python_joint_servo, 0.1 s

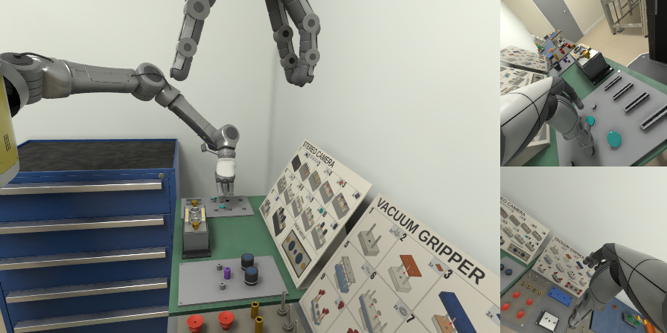R joints 81 84 -39 98 -93 92 -146, 570 -335 499, 0 0 -100, 100 0 0, 104, tips 9 -10 133, 25 112 135, 7 113 135, -11 113 131. L joints 74 62 -117 65 -15 56 60, 624 346 31, 0 0 -100, 10 99 0, 18, tips 16 -27 122, 17 -75 124, 7 -47 80, -11 -44 71. Torso joints 792. Base. Camera 516 -672 509, 19 93 -32, 98 -19 4
right.servo_j([1.416, 1.473, -0.688, 1.718, -1.624, 1.613, -2.547])
right.gripper.move(0.104)
right.move_thumb(0.009, -0.010, 0.133)
right.move_index(0.025, 0.112, 0.135)
right.move_middle(0.007, 0.113, 0.135)
right.move_ring(-0.011, 0.113, 0.131)
left.servo_j([1.287, 1.075, -2.040, 1.130, -0.266, 0.983, 1.045])
left.gripper.move(0.018)
left.move_thumb(0.016, -0.027, 0.122)
left.move_index(0.017, -0.075, 0.124)
left.move_middle(0.007, -0.047, 0.080)
left.move_ring(-0.011, -0.044, 0.071)
torso.move(0.792)
base.move(0.000, 0.000, 0.000)

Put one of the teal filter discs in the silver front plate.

left.servo_j([1.279, 1.069, -2.039, 1.123, -0.264, 0.982, 1.040])
left.move_index(0.018, -0.075, 0.124)
left.move_middle(0.007, -0.047, 0.081)
